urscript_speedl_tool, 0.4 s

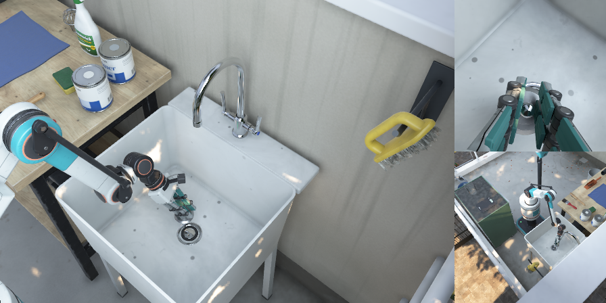R -140 1317 773, 51 85 -13, -26 1 -97, 19. Camera 1993, 0 79 61, 100 0 0

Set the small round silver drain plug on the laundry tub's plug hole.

speedl(in_tool([-0.017, 0.044, 0.109, -0.09, 0.02, 0.13]), a=5)
rq_move(255)
